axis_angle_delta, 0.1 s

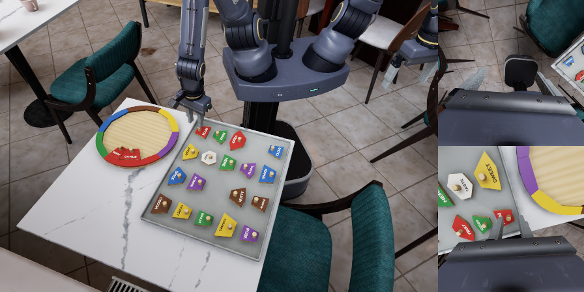R 235 -413 812, 0 0 -100, -72 -69 0, 32. L 418 171 1025, 0 0 -100, 0 -100 0, 110. Base. Camera 944 -489 1532, -62 14 -77, 22 98 0

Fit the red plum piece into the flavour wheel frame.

right position: -0.2 1.2 -0.5; rotation: -0.01 0.03 -1.00 2.2
left position: 0.0 0.0 0.0
base: 0.0 0.0 0.0
